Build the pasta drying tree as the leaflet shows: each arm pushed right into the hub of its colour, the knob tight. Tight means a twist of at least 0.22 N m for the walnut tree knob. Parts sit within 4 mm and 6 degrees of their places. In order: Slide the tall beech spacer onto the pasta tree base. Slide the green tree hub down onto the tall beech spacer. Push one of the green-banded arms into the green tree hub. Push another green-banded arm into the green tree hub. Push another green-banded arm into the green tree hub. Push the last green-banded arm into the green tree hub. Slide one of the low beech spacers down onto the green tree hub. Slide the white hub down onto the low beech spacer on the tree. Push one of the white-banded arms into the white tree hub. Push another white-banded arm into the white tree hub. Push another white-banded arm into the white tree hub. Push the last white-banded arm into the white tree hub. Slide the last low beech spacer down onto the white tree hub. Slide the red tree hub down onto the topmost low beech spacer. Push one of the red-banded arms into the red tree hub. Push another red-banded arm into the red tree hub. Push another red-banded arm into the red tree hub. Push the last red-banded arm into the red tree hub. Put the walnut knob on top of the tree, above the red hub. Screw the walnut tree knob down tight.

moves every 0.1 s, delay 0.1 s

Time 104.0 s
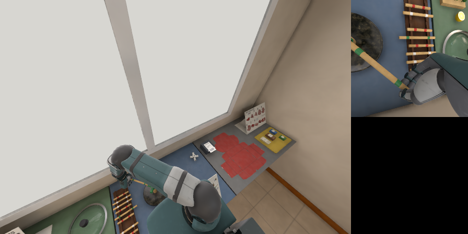C542 R409747342514579560473561425007t516535624i524558625m507557625e444610315

R510501501
R504500500
R501500497500498499500
R501500495500496500500t501508497i499496498m500496498
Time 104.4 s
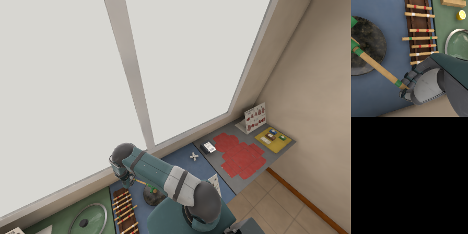C542 R412748342515579559471561426007t515535624i524558625m507557625e445609316

R501500495t500503499i500498499m500499499
Rt500499500i500501500m500501500
Rt500497500i500503500m500504500
Rt501495500i500505500m500505500
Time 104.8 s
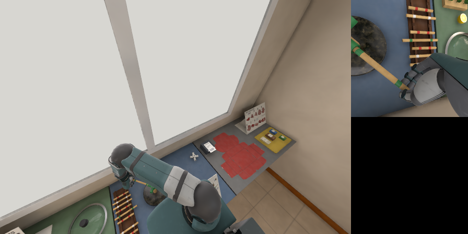C542 R412748340513579560474561425010t515534625i524559625m507558625e444609315

Ri500505500m500505500
Rt500498500i500503500
hold
hold
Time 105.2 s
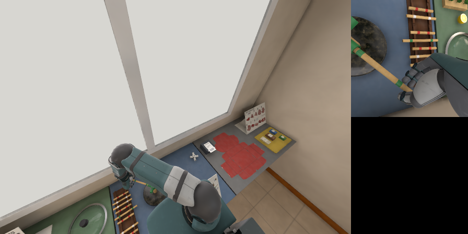C542 R412748340513579560474561425019t515530624i524564625m507564625e444609315

hold
R489499503500499500500
R478498505
R477497503500502500500
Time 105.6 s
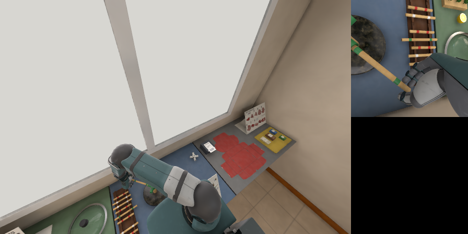C542 R408747341513579560474561425019t515530624i524564625m507564625e443611314

R484496499500507500500
R493496490499517501500
R499497483499528502500
R503501479498534502500
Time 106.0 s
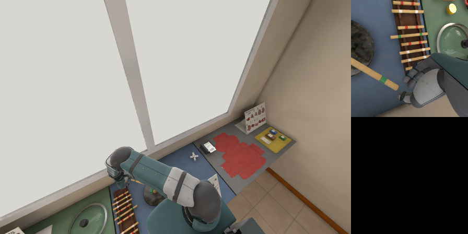C542 R404746338525580555457560432019t515530624i524564625m507564625e442611312

R504506480498537502500
R505512482498538502500
R505516483498538502500
R506518484498537502500
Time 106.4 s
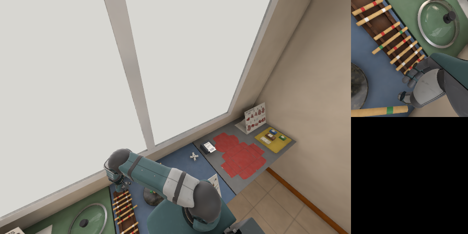C542 R407751329547582532426556462019t515530624i524564625m507564625e442613310

R506519485498537503500
R508521485497537503500
R508521485497538503500
R508521485497538502500
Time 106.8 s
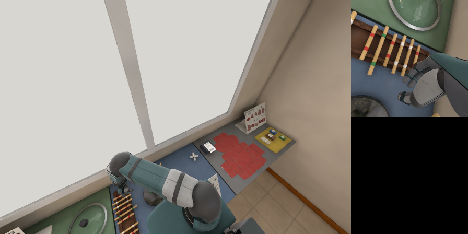C542 R410759322553585502415553504019t515530624i524564625m507564625e441619310

R508521485497537503500
R509521485497537503500
R509520485497538503500
R510520484496538503500
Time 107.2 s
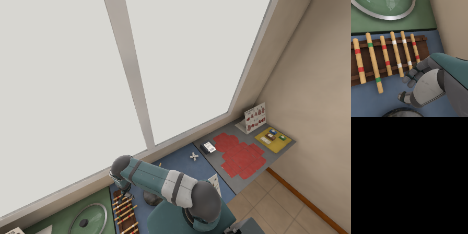C542 R413768314542586471427551545019t515530624i524564625m507564625e441625309

R510520484496536503500
R509517486497531502500
R507513489497524502500
R504507494499514501500
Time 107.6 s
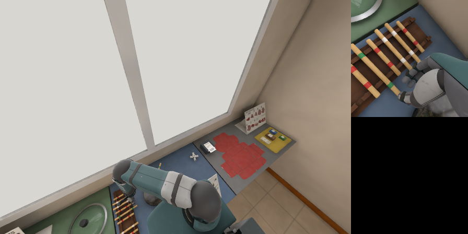C542 R416775308522585453451552570019t515530624i524564625m507564625e441630307

R502503498
hold
hold
R500509499500499500500
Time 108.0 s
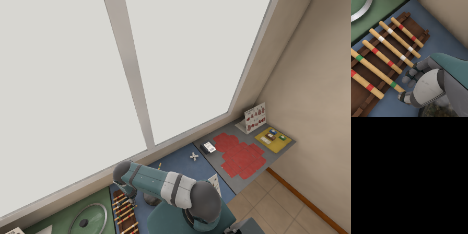C542 R416776307520585451454552572019t515530624i524564625m507564625e441630307

R501519497
R502521495500498500500
R502515495
R502508497
